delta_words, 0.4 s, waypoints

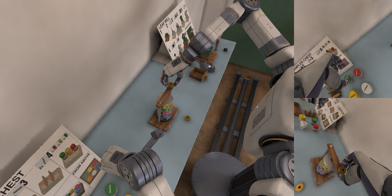R 96 597 540, 0 100 0, -98 0 -18, 21, tips 15 31 124, 21 66 125, 4 67 126, -13 62 122, -28 64 110. L -104 590 177, 0 100 0, 84 0 -54, 41, tips 15 -19 124, 21 -74 125, 4 -75 125, -13 -75 122, -28 -77 110. Base. Camera 1657, -3 79 61, 100 3 0

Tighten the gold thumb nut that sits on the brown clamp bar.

R left 4 cw 48 close 15t502513496i499491497m501493497r500498500l500498500 L left 1 close 1t500500500i500500500m500500500r500500500l500500500 B500500500
